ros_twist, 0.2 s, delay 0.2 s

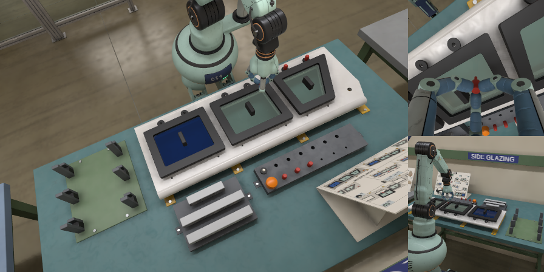R 335 37 134, 1 0 -100, 88 48 1, 10, tips 0 -13 132, 12 6 132, -11 6 132. Base. Camera 809 -328 866, -46 11 -88, 43 90 -11

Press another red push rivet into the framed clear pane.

twist: {linear: {x: -0.114, y: -0.011, z: -0.085}, angular: {x: 0.00, y: 0.00, z: 0.00}}
gripper: {position: 0.000}
thumb: {thumb_x: 0.000, thumb_y: 0.000, thumb_z: 0.000}
index: {index_x: 0.000, index_y: 0.000, index_z: 0.000}
middle: {middle_x: 0.000, middle_y: 0.000, middle_z: 0.000}
cmd_vel: {linear: {x: 0.000, y: 0.000}, angular: {z: 0.00}}
